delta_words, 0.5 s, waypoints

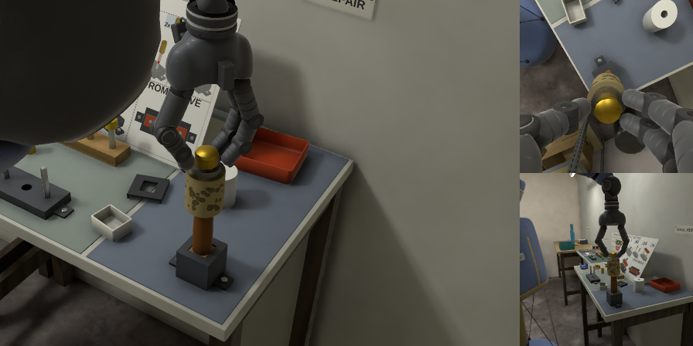R -25 520 716, 1 100 0, 86 0 51, 34, tips 0 -29 177, 15 27 178, -15 27 178. Base. Camera 756, 5 61 79, 100 -9 0

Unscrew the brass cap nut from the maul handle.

R right 0 ccw 2 close 15t500511500i500491500m500490500
